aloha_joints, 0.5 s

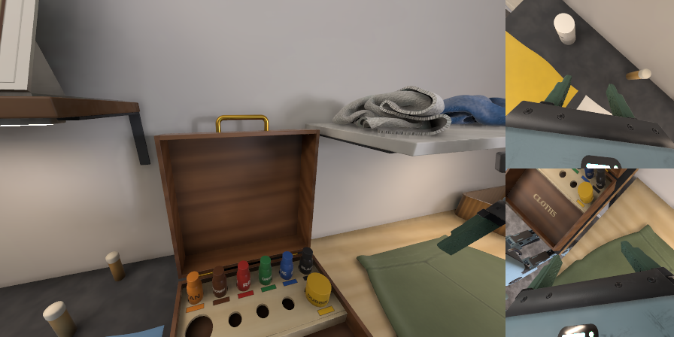R joints 62 88 12 128 123 -95 -13, 350 -336 179, 21 40 -89, 88 -47 -1, 110. L joints 136 100 -82 101 -105 85 -147, 427 664 107, 42 27 -87, 55 -83 0, 66. Torso joints 300. Base. Head -9 20. Camera 238 -14 391, 93 -14 -34, -15 -99 0
[2.379, 1.749, -1.435, 1.770, -1.826, 1.484, -2.567, 0.60, 1.074, 1.543, 0.209, 2.241, 2.154, -1.659, -0.233, 1.00, 0.300, 0.000, 0.000, 0.000, -0.149, 0.350]

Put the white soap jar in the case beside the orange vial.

[2.291, 1.609, -1.433, 1.354, -1.855, 1.352, -2.699, 0.60, 1.074, 1.544, 0.208, 2.241, 2.154, -1.658, -0.233, 1.00, 0.300, 0.000, 0.000, 0.000, -0.149, 0.350]
